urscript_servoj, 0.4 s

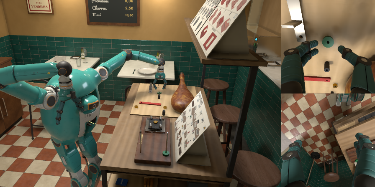R joints 15 130 23 113 137 -94 -53, 301 -321 1194, 0 0 -100, 0 100 0, 126, tips 0 -75 146, 12 74 147, -12 74 147. L joints 48 108 -67 63 -59 73 -10, 302 728 949, 1 -1 -100, 92 39 0, 48, tips 0 33 146, 12 -32 147, -12 -32 147. Torso joints 473. Base. Camera 1078 -1000 1767, -44 79 -42, 87 50 1
servoj([0.2605, 2.2723, 0.4020, 1.9798, 2.3870, -1.6430, -0.9292]) # right
rq_move(0) # right
set_thumb([0.000, -0.075, 0.146]) # right
set_index([0.012, 0.074, 0.147]) # right
set_middle([-0.012, 0.074, 0.147]) # right
servoj([0.8406, 1.8824, -1.1663, 1.1041, -1.0332, 1.2763, -0.1766]) # left
rq_move(158) # left
set_thumb([0.000, 0.033, 0.146]) # left
set_index([0.012, -0.032, 0.147]) # left
set_middle([-0.012, -0.032, 0.147]) # left
set_torso([0.473])
set_base([0.000, 0.000, 0.0000])

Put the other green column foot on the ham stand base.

servoj([0.8032, 1.8395, -1.1849, 1.1076, -1.0259, 1.2036, -0.1685]) # left
rq_move(162) # left
set_thumb([0.000, 0.032, 0.146]) # left
set_index([0.012, -0.031, 0.147]) # left
set_base([0.000, 0.000, -0.0001])
